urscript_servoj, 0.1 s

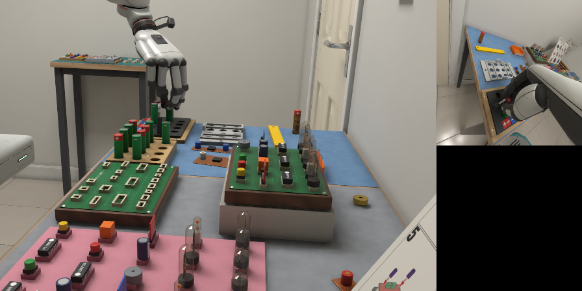R joints -43 13 107 -65 78 85, 535 253 67, 1 -2 -100, 71 -70 2, 13, tips 22 49 176, 34 84 178, 9 83 178, -15 61 80, -31 60 72. Torso joints 366. Base. Camera 769 -942 338, -8 95 -31, 100 9 4
servoj([-0.7475, 0.2192, 1.8627, -1.1262, 1.3584, 1.4889])
rq_move(230)
set_thumb([0.022, 0.049, 0.176])
set_index([0.034, 0.084, 0.178])
set_middle([0.009, 0.083, 0.178])
set_ring([-0.015, 0.061, 0.080])
set_little([-0.031, 0.060, 0.072])
set_torso([0.366])
set_base([0.000, 0.000, 0.0000])

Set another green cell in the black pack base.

servoj([-0.7477, 0.2087, 1.8521, -1.1268, 1.3775, 1.4671])
rq_move(223)
set_thumb([0.022, 0.048, 0.176])
set_index([0.034, 0.086, 0.178])
set_middle([0.009, 0.085, 0.178])
set_ring([-0.015, 0.062, 0.079])
set_little([-0.031, 0.059, 0.072])
set_base([0.000, 0.000, 0.0002])
